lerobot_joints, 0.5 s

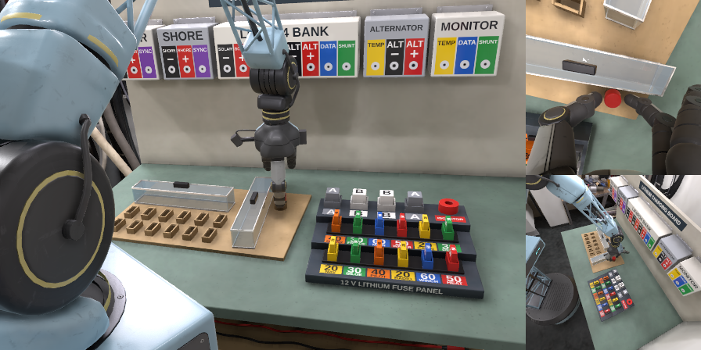R joints -25 44 -2 103 4 32 -22, 675 277 51, 2 2 -100, 74 67 3, 38, tips 0 -32 175, 30 122 159, 0 29 178, -30 125 157. Torso joints 495. Camera -12 -388 527, 63 66 -41, 70 -71 -6
{"j1.pos": -25.3, "j2.pos": 43.5, "j3.pos": -1.9, "j4.pos": 102.8, "j5.pos": 4.0, "j6.pos": 32.2, "j7.pos": -21.7, "grip.pos": 25, "thumb_x.pos": 0.0, "thumb_y.pos": -31.6, "thumb_z.pos": 175.3, "index_x.pos": 30.3, "index_y.pos": 122.2, "index_z.pos": 159.3, "middle_x.pos": 0.0, "middle_y.pos": 29.4, "middle_z.pos": 177.9, "ring_x.pos": -30.3, "ring_y.pos": 124.8, "ring_z.pos": 156.9, "t1.pos": 495.1}

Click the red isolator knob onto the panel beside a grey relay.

{"j1.pos": -25.3, "j2.pos": 43.6, "j3.pos": -1.9, "j4.pos": 102.7, "j5.pos": 4.0, "j6.pos": 32.2, "j7.pos": -21.7, "grip.pos": 8, "thumb_x.pos": 0.0, "thumb_y.pos": -21.8, "thumb_z.pos": 175.3, "index_x.pos": 30.3, "index_y.pos": 125.2, "index_z.pos": 157.3, "middle_x.pos": 0.0, "middle_y.pos": 23.3, "middle_z.pos": 177.9, "ring_x.pos": -30.3, "ring_y.pos": 125.1, "ring_z.pos": 157.1, "t1.pos": 495.1}
